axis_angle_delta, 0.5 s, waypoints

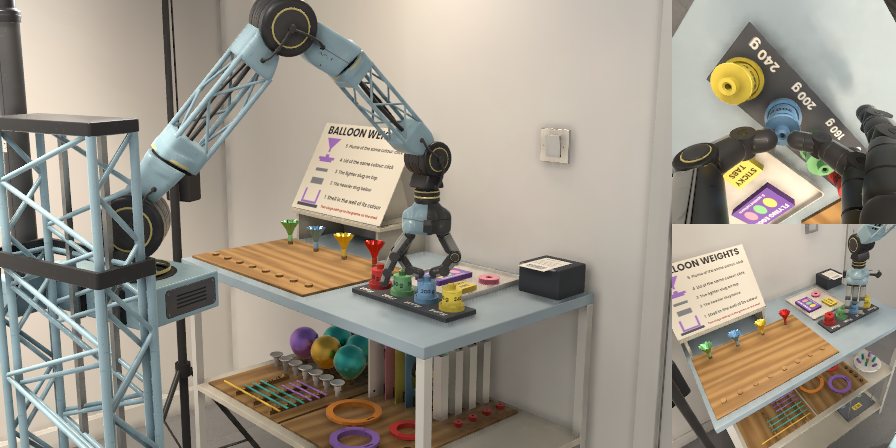R 598 -376 75, 0 0 -100, -46 89 0, 10, tips 0 -19 158, 30 94 177, 0 14 160, -30 94 177. Camera -1036 -1296 584, 79 57 -20, 58 -81 -1

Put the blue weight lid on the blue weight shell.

position: 0.0 0.0 -1.0; gripper: 0.0; thumb: 0.0 1.2 -0.7; index: 0.0 0.0 -0.1; middle: 0.0 -1.7 -1.0; ring: 0.0 0.0 0.0
